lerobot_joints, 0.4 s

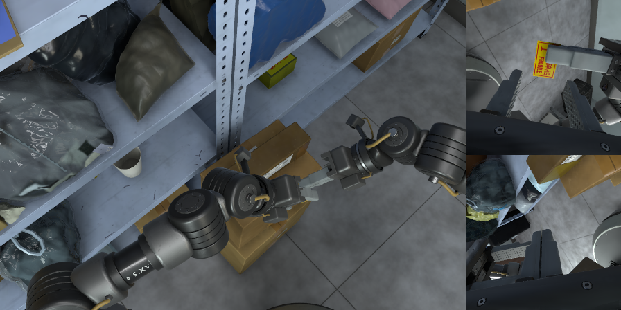R joints 118 7 -70 75 -68 42 -9, 460 113 789, -21 71 -67, 19 -64 -74, 0. L joints -20 137 60 116 -30 43 30, 420 129 802, 21 -65 -73, 14 -72 68, 53. Torso joints 184. Camera 152 269 1646, 39 0 -92, 7 -100 3
{"right_j1.pos": 118.0, "right_j2.pos": 6.8, "right_j3.pos": -70.1, "right_j4.pos": 75.5, "right_j5.pos": -67.9, "right_j6.pos": 42.2, "right_j7.pos": -9.5, "right_grip.pos": 0, "left_j1.pos": -20.2, "left_j2.pos": 136.6, "left_j3.pos": 60.2, "left_j4.pos": 116.2, "left_j5.pos": -29.7, "left_j6.pos": 42.9, "left_j7.pos": 29.7, "left_grip.pos": 48, "t1.pos": 183.5}

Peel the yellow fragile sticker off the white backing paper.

{"right_j1.pos": 118.0, "right_j2.pos": 6.9, "right_j3.pos": -70.1, "right_j4.pos": 75.5, "right_j5.pos": -67.9, "right_j6.pos": 42.2, "right_j7.pos": -9.4, "right_grip.pos": 0, "left_j1.pos": -22.1, "left_j2.pos": 138.5, "left_j3.pos": 60.6, "left_j4.pos": 116.7, "left_j5.pos": -28.9, "left_j6.pos": 41.5, "left_j7.pos": 34.1, "left_grip.pos": 48, "t1.pos": 183.5}
